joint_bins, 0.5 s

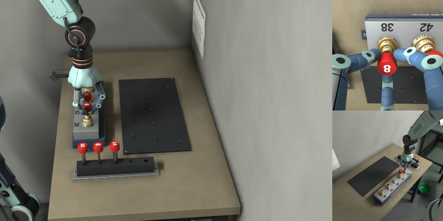R joints -6 18 124 -2 32 -75, 384 36 114, 1 -1 -100, 14 99 -1, 23, tips 0 -19 146, 16 9 146, -18 10 146. Torso joints 292. Base. Camera 1002 -1280 1028, -22 81 -54, 96 27 1

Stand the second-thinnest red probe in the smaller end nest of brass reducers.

128 128 128 128 128 128 15 128 124 129 133 131 131 123 131 131 128 128 128 128
